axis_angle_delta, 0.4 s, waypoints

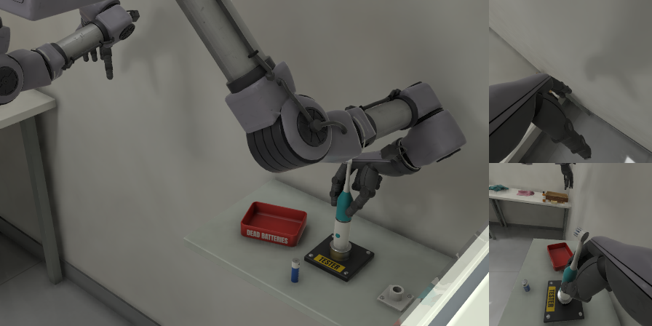R 334 -378 130, -40 16 -90, 38 93 0, 22, tips 14 29 124, 22 64 125, 5 67 125, -12 43 56, -28 40 51. L 375 346 196, 4 2 -100, -45 -89 -3, 96, tips 15 12 123, 26 -105 124, 5 -106 125, -16 -106 122, -40 -102 103. Base. Camera -555 -872 818, 66 55 -52, 64 -77 1

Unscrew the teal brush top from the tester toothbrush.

right position: 0.3 -0.1 0.0; rotation: 0.01 0.02 -1.00 3.6; gripper: 2.4; thumb: 0.0 -0.2 0.0; index: 0.0 0.2 -0.1; middle: 0.0 0.2 0.0; ring: 0.0 0.0 0.0; little: 0.0 -0.1 0.1
left position: 0.1 0.0 0.0
base: 0.0 0.0 0.0
